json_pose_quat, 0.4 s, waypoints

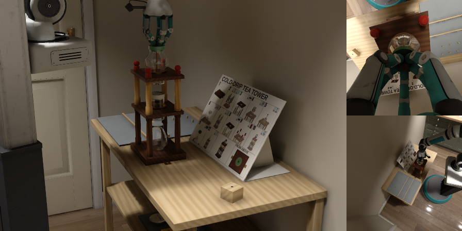R 460 -36 432, -1 2 -100, 99 12 -1, 16, tips 0 -15 146, 15 -5 146, 10 13 146, -9 13 146, -15 -4 146. Base. Camera -549 -1411 715, 59 75 -31, 79 -62 0
{"arm": {"position": [0.460, -0.036, 0.432], "rotation": [0.014, -0.664, -0.748, -0.005], "gripper": 0.016, "thumb": [0.000, -0.015, 0.146], "index": [0.015, -0.005, 0.146], "middle": [0.010, 0.013, 0.146], "ring": [-0.009, 0.013, 0.146], "little": [-0.015, -0.004, 0.146]}, "base": [0.000, 0.000, 0.000]}

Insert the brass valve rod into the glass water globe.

{"arm": {"position": [0.458, -0.039, 0.439], "gripper": 0.026, "thumb": [0.000, -0.022, 0.146], "index": [0.021, -0.007, 0.146], "middle": [0.013, 0.018, 0.146], "ring": [-0.013, 0.019, 0.146], "little": [-0.021, -0.006, 0.146]}}
